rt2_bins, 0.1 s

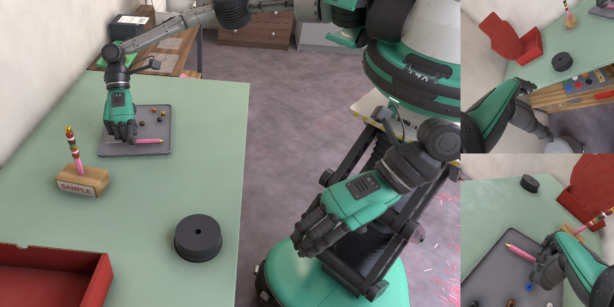R 467 -523 17, -9 6 -99, 60 80 0, 7, tips 18 30 106, 18 62 107, 6 43 74, -10 41 66, -21 39 60. L 437 52 147, 1 -1 -100, -86 51 -1, 96, tips 15 12 123, 21 -106 124, 4 -106 125, -13 -107 122, -28 -104 102. Camera 829 191 617, -55 -54 -64, -72 69 5

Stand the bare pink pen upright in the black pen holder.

0 128 128 128 128 128 128 238 128 127 129 128 130 129 128 128 128 128 127 129 128 128 129 128 128 128 128 128 128 0 128 128 128 128 128 128 128 128 128 128 128 128 128 128 128
